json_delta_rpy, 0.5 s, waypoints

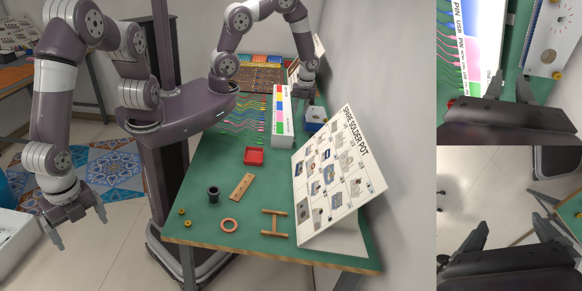R 239 -499 940, 0 0 -100, 0 100 0, 94. L 272 463 910, 0 1 -100, 84 55 1, 31. Base. Camera 756 -555 1482, -57 58 -58, 71 70 0

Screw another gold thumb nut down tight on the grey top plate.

{"right": {"position": {"x": 0.1, "y": -0.5, "z": -0.3}, "rotation": {"roll": 0.1, "pitch": 0.0, "yaw": 0.0}}, "left": {"position": {"x": 51.1, "y": -194.9, "z": -1.0}, "rotation": {"roll": -0.4, "pitch": -0.3, "yaw": 23.9}, "grip": 0.36}}
